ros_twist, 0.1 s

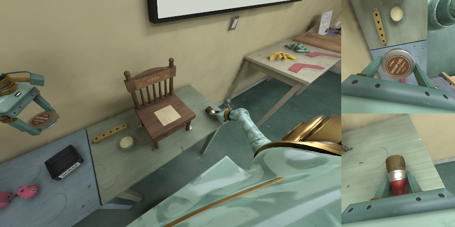R 436 -572 19, 77 5 -64, 6 -100 -1, 44. L 546 214 346, -3 0 -100, -93 36 2, 83. Base. Head -31 50. Camera 132 -39 652, 55 -33 -76, -51 -86 0

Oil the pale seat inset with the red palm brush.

right_twist: {linear: {x: 0.003, y: 0.011, z: 0.115}, angular: {x: -0.03, y: 0.02, z: 0.04}}
right_gripper: {position: 0.034}
left_twist: {linear: {x: 0.000, y: 0.000, z: 0.000}, angular: {x: 0.00, y: 0.00, z: 0.00}}
left_gripper: {position: 0.074}
cmd_vel: {linear: {x: 0.000, y: 0.000}, angular: {z: 0.00}}
head: {pan: 0.00, tilt: 0.00}
